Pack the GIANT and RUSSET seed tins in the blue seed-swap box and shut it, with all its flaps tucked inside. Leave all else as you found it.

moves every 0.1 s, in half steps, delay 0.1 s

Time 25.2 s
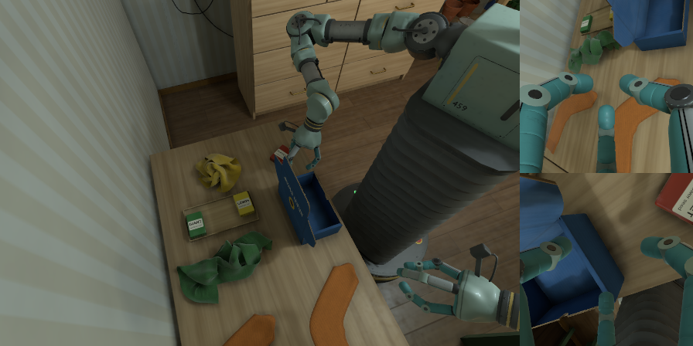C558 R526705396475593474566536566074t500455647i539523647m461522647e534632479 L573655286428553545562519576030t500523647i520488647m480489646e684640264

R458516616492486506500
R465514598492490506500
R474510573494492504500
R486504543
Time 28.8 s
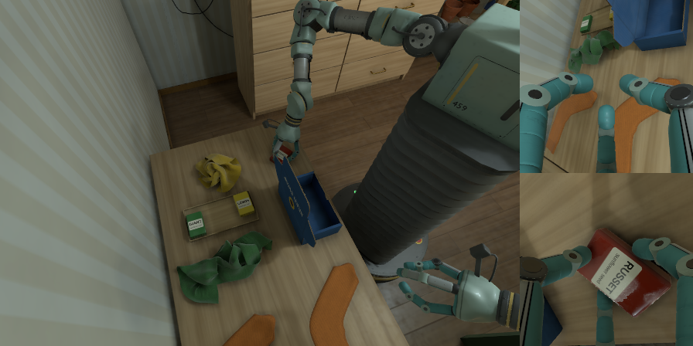C558 R514726415473591468559542569049t500477647i533517647m466517647e539627487 L573655286428553545562519576030t500523647i520488647m480489646e684640264

R504498502t500510498i483497496m518497496
Rt500512497i482498495m519499495
hold
Rt500501499i496499499m505499499
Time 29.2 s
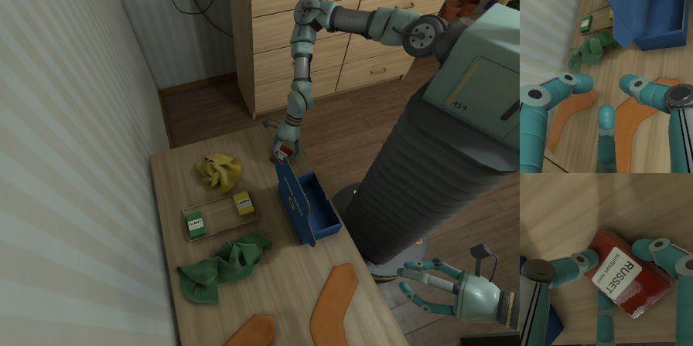C558 R514726415472590467558543569045t500483647i533518647m467518648e539627488 L573655286428553545562519576030t500523647i520488647m480489646e684640264

Rt500498499i493497498m508498497
Rt500496500i490496497m511497497
Rt500495500i486496496m513497496
R502496502t500496501i483497496m516497496
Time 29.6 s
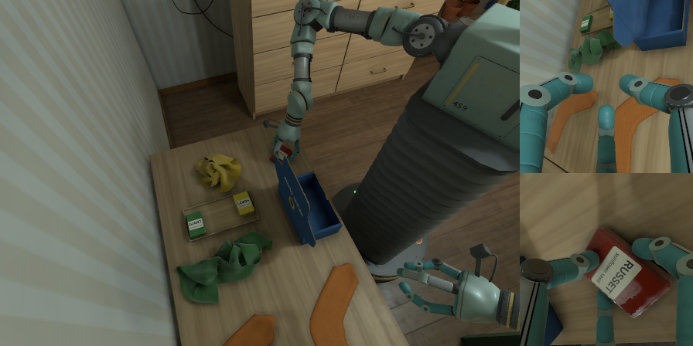C558 R514726415473590467558543569045t500482646i533517647m467517647e539627488 L573655286428553545562519576030t500523647i520488647m480489646e684640264

R502488500t500497502i482498496m518499496
R502472500
R504456500t500504500i494501500m506500500
R508438500t500504499i490501499m509499499
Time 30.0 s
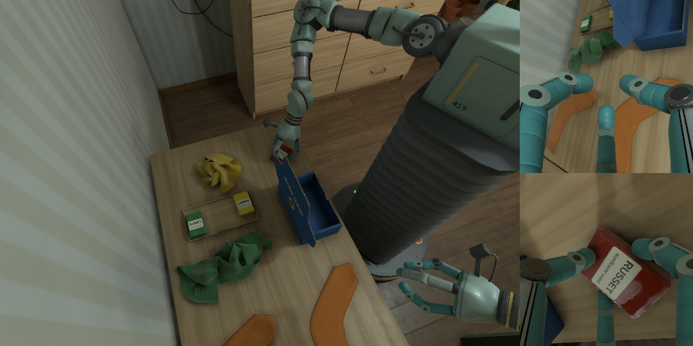C558 R514724415473591468559542569047t500479648i533517647m467518647e539626488 L573655286428553545562519576030t500523647i520488647m480489646e684640264

R514420497i487501498m512498498
R520418495i483499496m516497497
R518426495i482497496m518497496
R514448495m518498496
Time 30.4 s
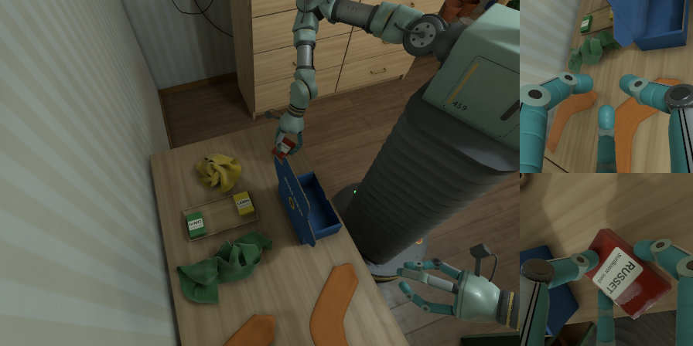C558 R516712415473591468558542569046t500483647i533520648m467518648e540619491 L573655286428553545562519576030t500523647i520488647m480489646e684640264

R508470498
hold
hold
hold
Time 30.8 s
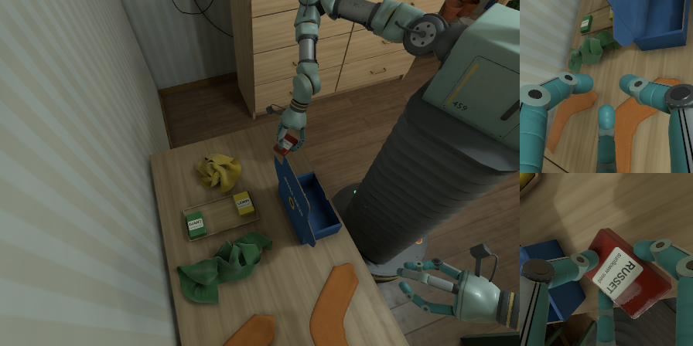C558 R517707414473591468559542569046t500483647i533519648m467518648e541616492 L573655286428553545562519576030t500523647i520488647m480489646e684640264

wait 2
R507482484506500496500
R514464463512500491500
R524448431517500485500
R533444406519502483500
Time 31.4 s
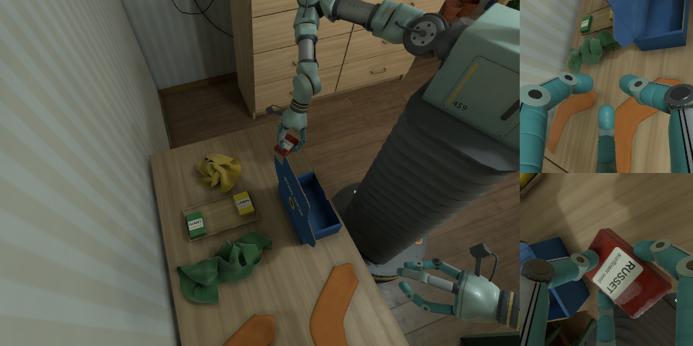C558 R518705411475593471560538570046t500483646i533519648m467518648e540617491 L573655286428553545562519576030t500523647i520488647m480489646e684640264

R540460384511510489500
R541482372502520498500
R543504366494530506500e449600362
R541514364491534513500e458598348
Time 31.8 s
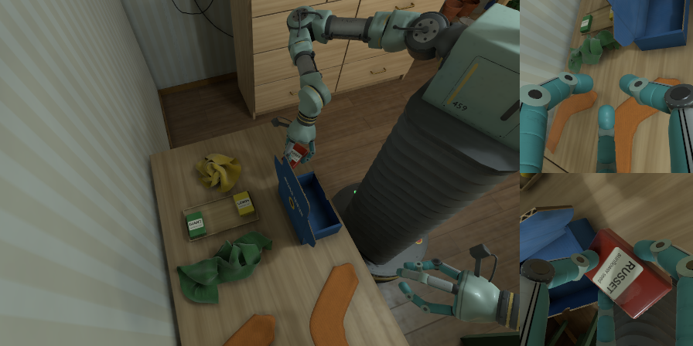C558 R524699392479595478567530568046t500483646i533519648m467518648e532630477 L573655286428553545562519576030t500523647i520488647m480489646e684640264

R541518362491536515500e469596335
R541518364491536515500
R536516382493530512500
R529512408493524510500
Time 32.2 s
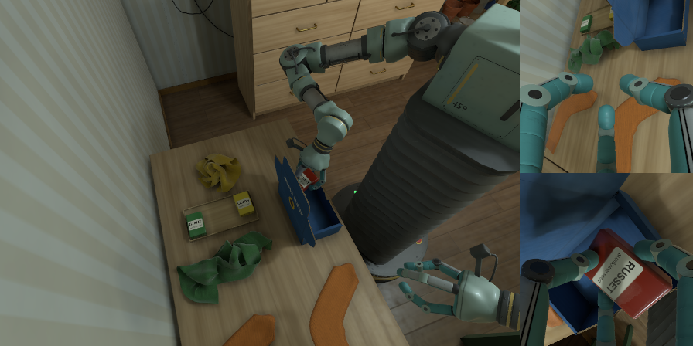C558 R530703369468592479576539552046t500483646i533519648m467518648e527647452 L573655286428553545562519576030t500523647i520488647m480489646e684640264

R517504447
R511500477
R504498496
hold
